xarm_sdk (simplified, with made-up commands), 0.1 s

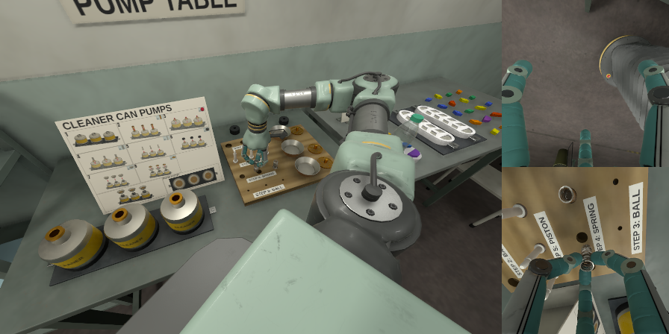R 363 -441 71, 0 0 -100, -27 96 0, 14, tips 0 -13 147, 14 9 146, -13 7 147. L 301 382 189, 0 0 -100, 33 -95 0, 142, tips 0 82 147, 71 -41 147, -71 -41 147. Base. Head -50 48. Camera 74 -61 567, 43 -51 -74, -77 -64 0
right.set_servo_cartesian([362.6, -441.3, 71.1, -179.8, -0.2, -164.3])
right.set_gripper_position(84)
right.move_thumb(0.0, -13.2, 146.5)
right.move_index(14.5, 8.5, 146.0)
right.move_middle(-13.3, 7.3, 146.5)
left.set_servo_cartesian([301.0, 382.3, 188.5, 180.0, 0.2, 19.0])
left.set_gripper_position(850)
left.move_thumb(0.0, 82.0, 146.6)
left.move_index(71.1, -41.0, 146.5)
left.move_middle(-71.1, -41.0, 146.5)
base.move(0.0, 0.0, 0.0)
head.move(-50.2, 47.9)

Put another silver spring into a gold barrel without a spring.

right.set_servo_cartesian([379.8, -389.2, 103.8, -179.8, -0.3, -164.2])
right.set_gripper_position(0)
right.move_thumb(0.0, -5.6, 143.0)
right.move_index(4.4, 2.1, 140.9)
right.move_middle(-2.8, 0.8, 140.6)
left.set_servo_cartesian([301.1, 382.5, 188.4, 180.0, 0.3, 19.0])
